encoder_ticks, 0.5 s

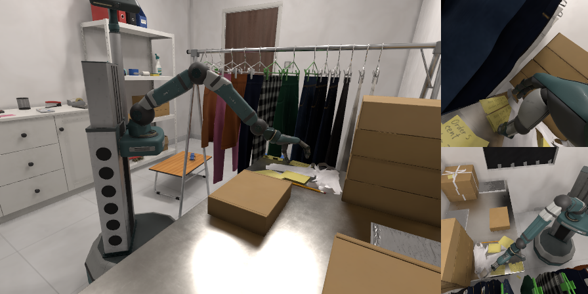R joints 22 49 86 -17 0, 760 -269 36, 40 -17 -90, 84 -34 43, 70, tips 13 3 124, 21 88 125, 4 88 125. Torso joints 470. Camera 173 -1152 396, 23 93 -31, 97 -23 3
2300,2605,3026,1850,2044,70,13,3,124,21,88,125,4,88,125,470

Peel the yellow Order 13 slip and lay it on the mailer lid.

2299,2617,3128,1550,2045,53,20,10,125,21,88,125,4,88,125,470
